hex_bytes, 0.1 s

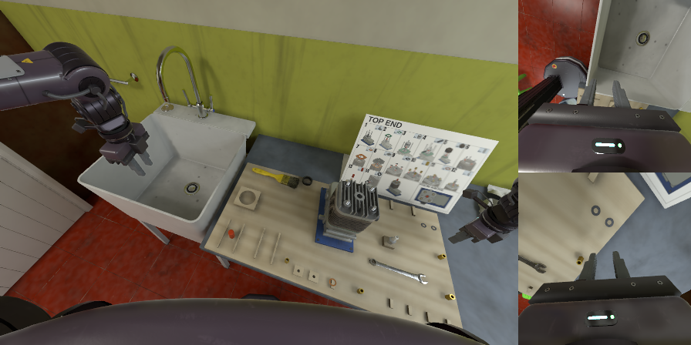R 662 644 226, 0 100 0, 91 0 42, 30. L -339 443 364, 0 100 0, 18 0 98, 30. Base. Head 3 52. Camera 1495, 0 79 61, 100 0 0

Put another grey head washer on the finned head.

800800800800800800BAB800800800800800800BA77FD800864800800
